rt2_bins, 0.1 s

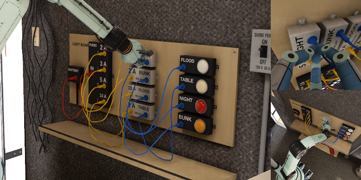R 646 47 382, 78 47 -41, -58 29 -76, 0, tips 0 -4 147, 6 5 150, -7 5 149. Base. Camera -324 -1475 583, 52 84 -18, 85 -52 2

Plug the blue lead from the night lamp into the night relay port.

0 124 127 128 128 128 128 255 128 128 128 128 128 128 129 128 128 128 128 128
